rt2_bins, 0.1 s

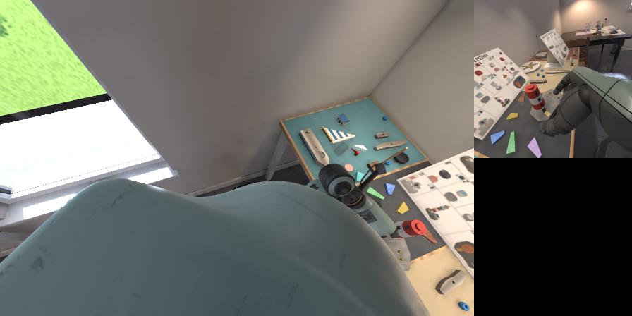R 421 -303 188, 54 -46 -71, -65 -76 0, 52, tips 20 8 149, 19 105 150, 8 53 90, -13 48 80. Base. Head 33 63. Camera 84 34 788, 38 25 -89, 54 -84 0

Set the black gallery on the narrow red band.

0 128 128 128 128 128 128 140 128 128 128 128 128 128 128 128 128 128 128 128 150 128 130 128 128
